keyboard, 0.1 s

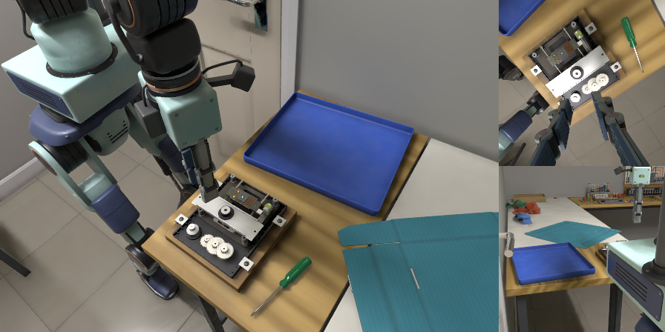R -99 399 321, 0 100 -1, 54 -1 -84, 32. Base. Camera 585, -5 75 65, 100 6 0

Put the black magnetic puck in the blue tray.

> d7 f9 w5 q5
